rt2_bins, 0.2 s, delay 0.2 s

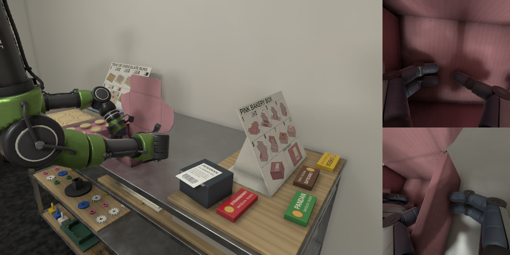R 531 -40 32, 60 50 -63, 36 -86 -36, 16, tips 0 -19 126, 12 13 127, -12 13 126. L 496 90 1, 21 0 -98, 2 -100 0, 24, tips 0 20 126, 12 -21 130, -12 -21 127. Base. Camera -11 -745 463, 69 63 -35, 68 -73 2

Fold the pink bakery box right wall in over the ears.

0 129 127 127 128 116 127 254 128 128 128 128 128 128 128 128 128 128 128 128 128 128 128 197 128 128 128 128 128 128 128 128 128 128 128 128
